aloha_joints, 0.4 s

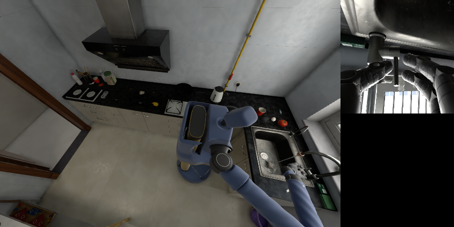R joints 94 39 -117 116 -11 -51 23, 876 -33 923, 83 31 -47, -36 93 0, 16, tips 0 -19 176, 15 19 178, -15 20 178. Torso joints 659. Base. Camera -182 -510 2133, -18 56 -81, 97 25 -4
[1.639, 0.677, -2.046, 2.032, -0.195, -0.894, 0.401, 0.11, 0.000, -0.019, 0.176, 0.015, 0.019, 0.178, -0.015, 0.020, 0.178, 0.659, 0.000, 0.000, 0.000]

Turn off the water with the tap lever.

[1.624, 0.664, -2.057, 1.976, -0.088, -0.858, 0.312, 0.01, 0.000, -0.011, 0.176, 0.015, 0.011, 0.178, -0.015, 0.012, 0.178, 0.663, 0.000, 0.000, -0.001]
